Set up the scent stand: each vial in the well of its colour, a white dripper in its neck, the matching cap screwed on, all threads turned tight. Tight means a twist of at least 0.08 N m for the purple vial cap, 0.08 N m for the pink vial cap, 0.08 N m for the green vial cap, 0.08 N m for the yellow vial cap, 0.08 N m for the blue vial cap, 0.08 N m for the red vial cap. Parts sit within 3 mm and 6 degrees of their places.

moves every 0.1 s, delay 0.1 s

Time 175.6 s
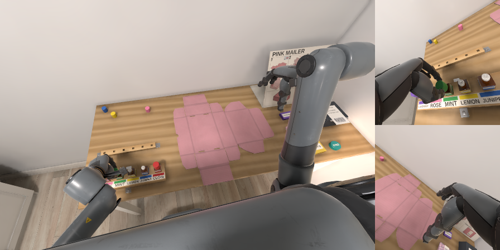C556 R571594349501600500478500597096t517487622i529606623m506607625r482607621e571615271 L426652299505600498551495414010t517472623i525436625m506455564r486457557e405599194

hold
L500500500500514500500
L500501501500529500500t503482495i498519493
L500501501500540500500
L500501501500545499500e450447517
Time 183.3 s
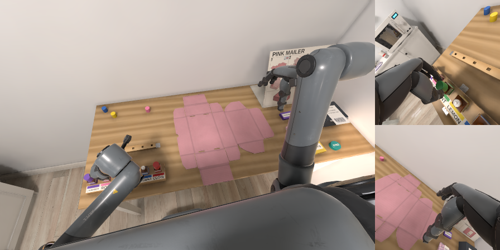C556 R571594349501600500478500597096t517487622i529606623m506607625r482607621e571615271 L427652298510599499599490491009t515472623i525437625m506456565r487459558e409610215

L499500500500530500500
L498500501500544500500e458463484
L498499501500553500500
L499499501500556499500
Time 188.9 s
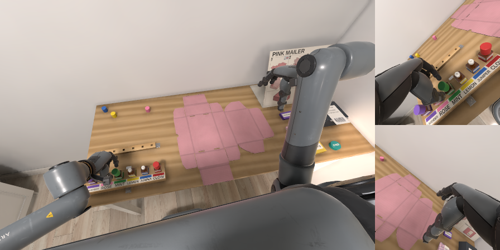C556 R571594350501600500478500597096t517487622i529606623m506607625r482607621e572615271 L426649299503599489515489402018t516478623i526430625m506456575r487460566e378572209

L501507497500446501500e539561504
L502508497500446501500e543557511
L503505498500451501500t500496500i499505500e543548515
L503502499499459501500e539537516
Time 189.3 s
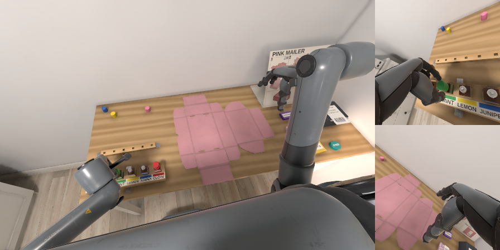C556 R571594349501600500478500597096t517487622i529606623m506607625r482607621e572615271 L426652298510599494581489443018t517478623i526430625m506456575r487460566e394597209

L502500499499472501500t500496500i499506500
L502500499499488501500t500496500i499506500
Lt500499501i500501500
Lt501494499i499507498m500500499
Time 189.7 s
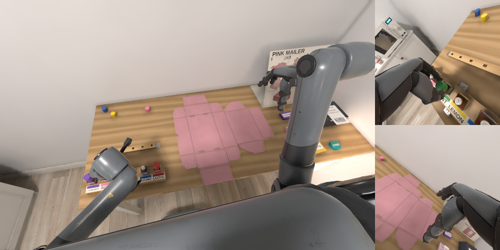C556 R571594349501600500478500597096t517487622i529606623m506607625r482607621e571615271 L427652298511599498598489482012t516474623i525435625m506456575r487460566e405607213

L500500500500500500500t502487497i499514495m500500497r500500497
Lt502481494i498520493
Lm500500497r500500497
L501500500500501500500t503480494i498520492m500500497r500500497
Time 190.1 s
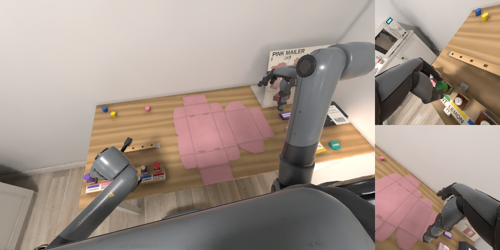C556 R571594349501600500478500597096t517487622i529606623m506607625r482607621e572615271 L427652298510599498598489482010t516472623i525436625m506456573r487460564e406608214

L500500500500512500500t504481494m500500497r500500497
L499500501500527500500m500500497
L498500502500542500500m500500497r500500497e460463487
L499499502500553499500
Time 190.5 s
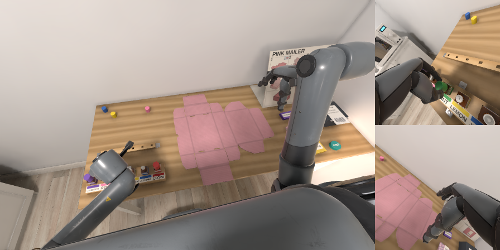C556 R571594349501600500478500597096t517487622i529606623m506607625r482607621e571615271 L427652298509599496593490464009t515472623i525437625m506456569r487460561e401604212

L499499501500558499500m500500497r500499497
L500500501500559499500e459437497
L501500502500559499500
L501499502500556499500t505481495m500499498r500499499
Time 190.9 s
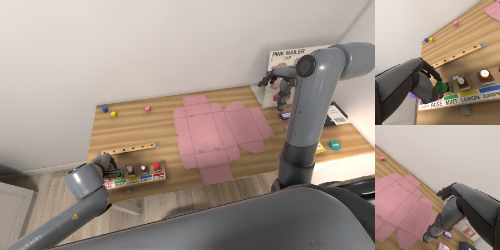C556 R571594350501600500478500597096t517487622i529606623m506607625r482607621e572615271 L426653299504599490537490408009t515472623i525437625m506456566r487459558e383581209

L501500501500552499500
L501500501500549499500
L500499501500544499500t505480494m500500499r500498499
L499499501500539499500
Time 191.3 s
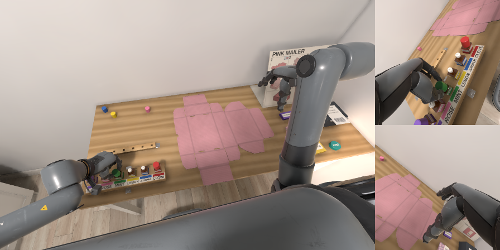C556 R571594349501600500478500597096t517487622i529606623m506607625r482607621e572615271 L427653300496599490461490409010t515472623i525437625m506455564r487458557e373560217

L500499501500537500500
L500500501500536500500
L501500501499536500500
L502499500499539500500
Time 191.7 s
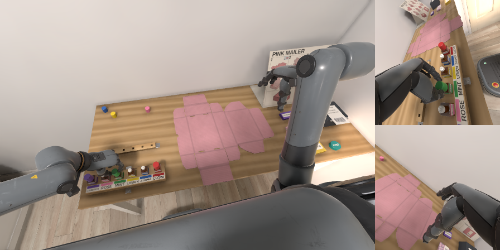C556 R571594349501600500478500597096t517487622i529606623m506607625r482607621e571615271 L427653300492600495418490443010t516472623i525437625m506455563r486457556e371551229

L502500500499543500500
L502500500499549500500
L503499499499555500500
L503499499499558500500
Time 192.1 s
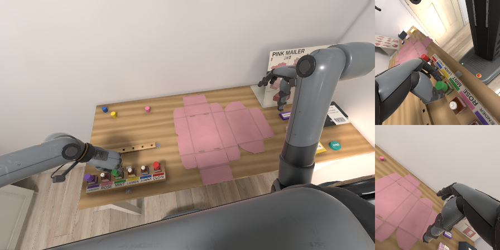C556 R571594349501600500478500597096t517487622i529606623m506607625r482607621e571615271 L428653300490600500400490503010t516472623i525437625m506455563r486457556e372554240

L502499499499559500500
L501500498500560500500e512512533
L501500498500560501500
L500499498500559501500
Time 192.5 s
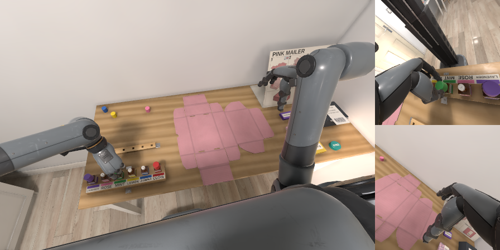C556 R571594349501600500478500597096t517487622i529606623m506607625r482607621e572615271 L429653299495600508438491578010t516472623i525437625m506455563r486457556e376561253

L500499498500560501500
L499500498500559501500e510501520
L499500499500558501500
L499499499500549501500
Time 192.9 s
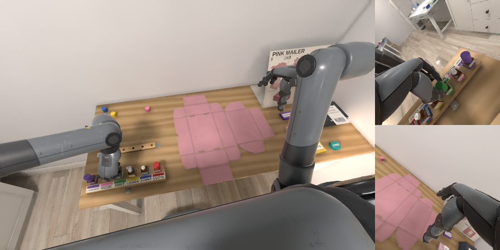C556 R571594349501600500478500597096t517487622i529606623m506607625r482607621e572615271 L428653298503600509520491597010t516472623i525437625m506455563r486457556e381563262

L500499499500538501500t503486496i499514495
L500499500500521501500t501496499i500504499
L501499500501504500500t500501500i500499500
L501496501501486500500t500501500i500499500
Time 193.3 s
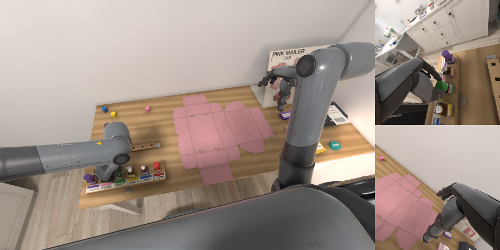C556 R571594350501600500478500597096t517487622i529606623m506607625r482607621e572615271 L428653298507600506569491572011t516473623i525437625m506455563r486457556e382562265

L501493501500471500500t500502500i500499500
L501492501500458500500t500502500i500498500
L501493501500450500500t500504500i500496500m500501502r500501502
L501497502500447500500t501503500m500500506r500501505
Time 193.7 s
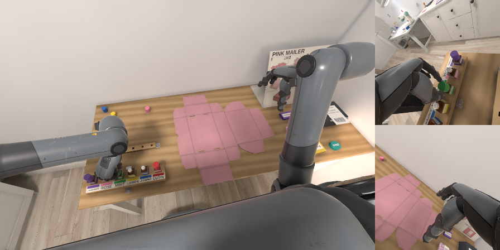C556 R571594349501600500478500597096t517487622i529606623m506607625r482607621e571615271 L428650298504600509537490593014t516475623i525434625m506455563r486457556e381562263

L500499503500446500500i500497500m500500506r500501506e492495485
L500500502500446499500m500500506r500501505
L500500502500447499500m500500505r500501505
L499500501500446499500m500501505r500501504
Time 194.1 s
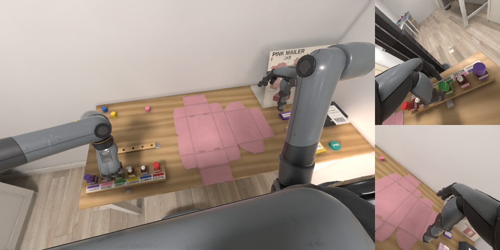C556 R571594349501600500478500597096t517487622i529606623m506607625r482607621e572615270 L429650299496600509459490591019t517478623i526430625m506455569r487458562e378560256

L498500501500446499500r500501504e489485471
L498500501500447500500
L498500502500447500500m500500501
L498500501501447500500
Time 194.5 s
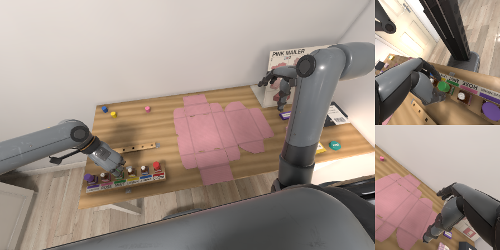C556 R571594350501600500478500597096t517487622i529606623m506607625r482607621e572615271 L428650300491600502406491534018t517478623i526430625m506456574r487459566e373555245

L497500500501448500500
L498501499501453500500
L499501499501458500500
Re500500500 L500500499501461499500e501508470
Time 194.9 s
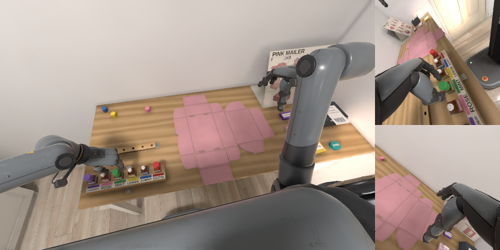C556 R571594350501600500478500597096t517487622i529606623m506607625r482607621e571615271 L426650300491599495409489460018t517478623i526430625m506456575r487459567e371549232

L500499498501462499500
L500500497501462500500
L501500498501458501500
L500501498501452501500e511540468
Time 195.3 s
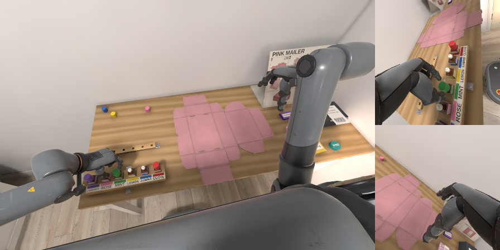C556 R571594350501600500478500597096t517487622i529606623m506607625r482607621e572615271 L426650300496599490446489416018t517478623i526430625m506456575r487459567e372554221

L499500498501448501500
L499500498501446501500
L499501498501445501500
L500504498500446502500e534562497
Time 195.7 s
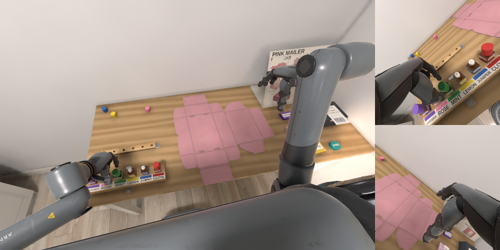C556 R571594350501600500478500597096t517487622i529606623m506607625r482607621e572615271 L426650299504599489518489402018t517478623i526430625m506456575r487459567e379573209

L501507498500447502500e539559506
L502507498500447501500t500499500i500501500e544556511
L503506498500452501500t500495500i499506500e543548514
L503502498499460501500e538536515
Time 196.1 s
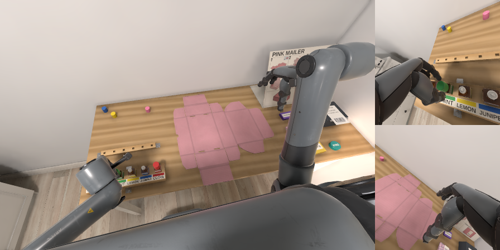C556 R571595349501600500478500597096t517487622i529606623m506607625r482607621e571615271 L426653298510599495583489445018t517478623i526430625m506456575r487459567e395597210

L502500499499473501500t500495500i499506500
Lt500499500i500502500
Lt501494498i499508497m500500499r500500499
Lt502486496i499515494m500500497r500500497
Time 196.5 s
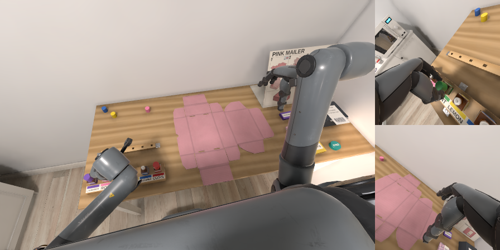C556 R571594349501600500478500597096t517487622i529606623m506607625r482607621e571615270 L427653298511599498598489482012t516474624i525435626m506456575r487459567e405607214

Lt502481494i498520492
Lt503481495i499518494m500500497r500500497
Lm500500497r500500497
L500499500500506500500m500500497r500500497
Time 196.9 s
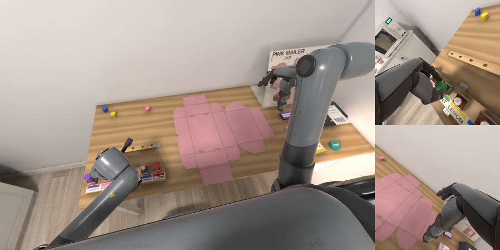C556 R571594349501600500478500597096t517487622i529606623m506607625r482607621e572615271 L427653298510599498598489481010t515473623i525437624m506456572r487459564e406607214

L500500500500519500500m500500497r500500497
L499500500500534500500
L498500501500546500500i499518493m500500497r500500497e458458487
L499500501500553499500
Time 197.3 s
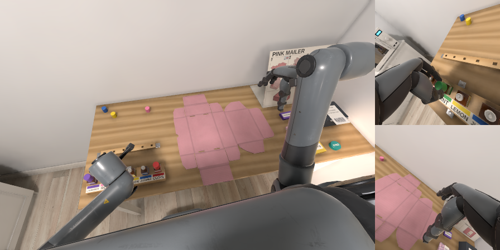C556 R571594349501600500478500597096t517487622i529606623m506607625r482607621e571615271 L427653298509599495589490456009t515472623i525437625m506456568r487459560e399602211

L499500501500555499500
L500500502500555499500m500500497r500499498e463441501
L501500502500555499500
L500500502500552499500
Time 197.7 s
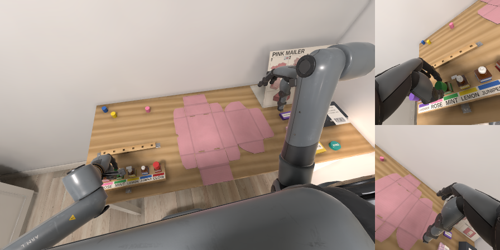C556 R571594350501600500478500597096t517487622i529606623m506607625r482607621e572615271 L426653299503599490531490406009t515472623i525437625m506456566r487459558e382579209

L500500501500547499500t504482495m500499499r500498499
L500500501500544499500
L500499501500542499500
L500499501500540500500
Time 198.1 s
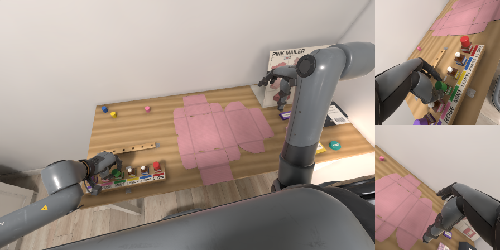C556 R571594349501600500478500597096t517487622i529606623m506607625r482607621e572615271 L427653300497599490461490408010t515472623i525437625m506455563r486457556e373560217

L500500501500538500500
L500500501500537500500
L501500501500536500500
L501500500499537500500
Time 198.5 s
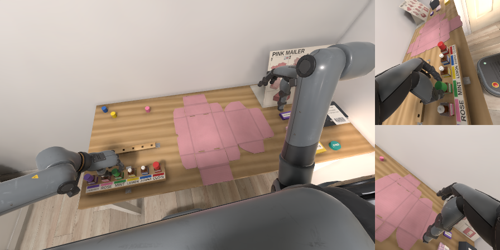C556 R571594349501600500478500597096t517487622i529606623m506607625r482607621e571615271 L427653300492600495418491444010t516472623i525437625m506455563r486457556e371551230

L502500500499540500500
L502499500499543500500
L502499500499541500500
L502499500499534500500
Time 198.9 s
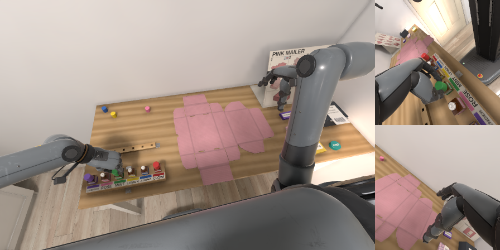C556 R571594349501600500478500597096t517487622i529606623m506607625r482607621e572615271 L427653300491600500400491498010t516472623i525437625m506455563r486457556e372553239

L501499500499520500500
L501499500500507500500
hold
Lt505482495
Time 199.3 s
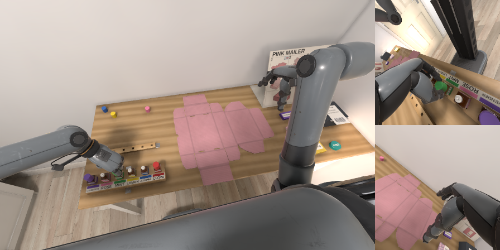C556 R571594349501600500478500597096t517487622i529606623m506607625r482607621e571615271 L428653300492600503405491530010t516472623i525437625m506455563r486457556e373556244

L500500500500502500500t505478493i498522491
L500500500500512500500t506474491i498525489
L500500500500522500500i498526488
L501500500500526500500t506472490i498527488
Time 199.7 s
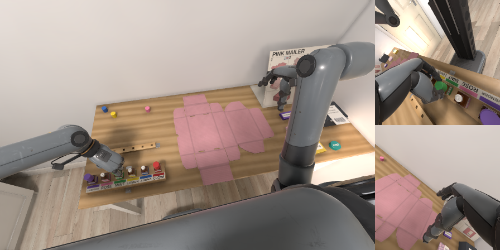C556 R571594350501600500478500597096t517487622i529606623m506607625r482607621e572615271 L428653300492600503407491537010t516472623i525437625m506455563r486457556e374557246

L501500500500526500500e505504516
L501500499500525500500
L501500499500523500500
L500500499500522500500
